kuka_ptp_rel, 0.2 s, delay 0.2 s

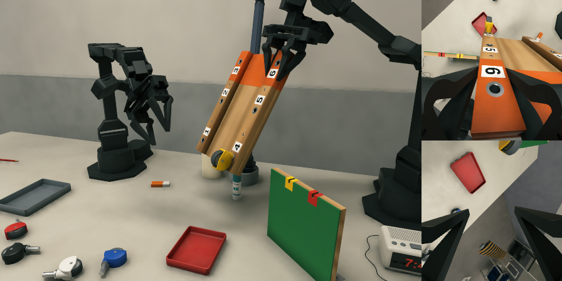R joints 48 -3 95 2 47 74, 373 -110 267, 41 51 -76, 31 70 64, 66. L joints 66 3 55 -3 105 -158, 226 118 386, 16 -24 -96, -69 -72 6, 37. Camera 945 215 469, -89 -32 -32, -33 94 -1

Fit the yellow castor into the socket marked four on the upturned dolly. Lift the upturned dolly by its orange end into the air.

R: PTP_REL {A1 -0.73, A2 -0.21, A3 -0.39, A4 0.74, A5 0.78, A6 -0.79}
L: PTP_REL {A1 1.09, A2 -5.26, A3 1.95, A4 -0.47, A5 2.03, A6 5.58}
L: GRIP(25.3)
